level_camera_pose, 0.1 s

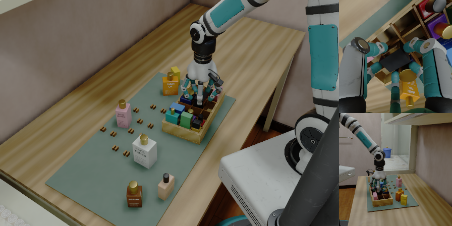R 117 692 830, 3 100 0, -89 3 45, 57, tips 0 -36 146, 35 -11 146, 22 29 147, -22 30 147, -35 -11 146. Base. Camera 1545, 1 69 73, 100 -1 0
R529673458503600500411503545057t500500500i500500500m500500500r500500500l500500500 B500500500

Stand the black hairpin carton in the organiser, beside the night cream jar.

R528668459503600500411503545053t500503500i497500500m498497500r503497500l503501500
